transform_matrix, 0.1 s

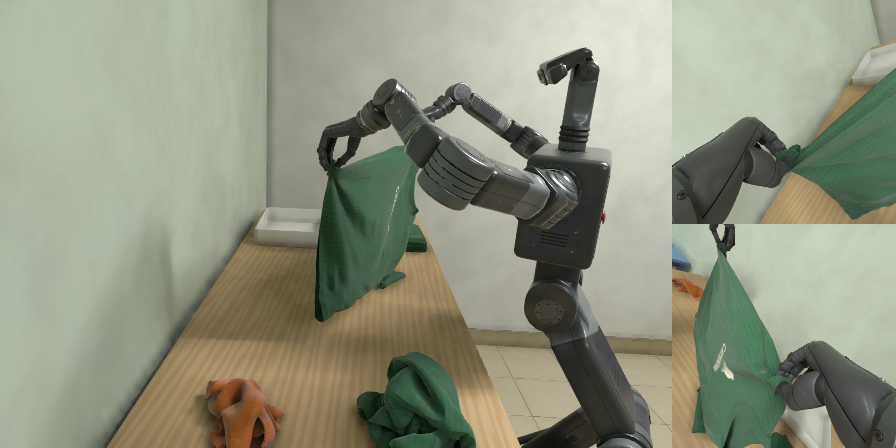R 482 -274 462, 18 18 -97, 67 70 26, 0, tips 17 46 121, 24 61 125, 4 61 126, -13 55 122, -28 56 109. L 478 286 462, 25 -2 -97, -97 7 -25, 0, tips 16 -45 121, 16 -59 125, 4 -58 125, -12 -52 122, -28 -54 110. Base. Camera -83 1329 678, 45 -85 -29, -88 -48 5
right matrix: -0.722 0.669 0.177 0.482 0.692 0.698 0.184 -0.274 -0.001 0.255 -0.967 0.462; gripper: 0.000; thumb: 0.017 0.046 0.121; index: 0.024 0.061 0.125; middle: 0.004 0.061 0.126; ring: -0.013 0.055 0.122; little: -0.028 0.056 0.109
left matrix: -0.069 -0.965 0.252 0.478 -0.998 0.067 -0.017 0.286 -0.001 -0.252 -0.968 0.462; gripper: 0.000; thumb: 0.016 -0.045 0.121; index: 0.016 -0.059 0.125; middle: 0.004 -0.058 0.125; ring: -0.012 -0.052 0.122; little: -0.028 -0.054 0.110
base: 0.000 0.000 0.000

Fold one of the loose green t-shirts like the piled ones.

right matrix: -0.719 0.672 0.179 0.482 0.695 0.696 0.180 -0.274 -0.004 0.253 -0.967 0.461; thumb: 0.020 0.073 0.105; index: 0.020 0.040 0.117; middle: 0.004 0.049 0.120; ring: -0.013 0.054 0.122
left matrix: -0.070 -0.965 0.252 0.478 -0.998 0.068 -0.015 0.287 -0.002 -0.252 -0.968 0.461; thumb: 0.020 -0.073 0.105; index: 0.019 -0.037 0.116; middle: 0.005 -0.047 0.120
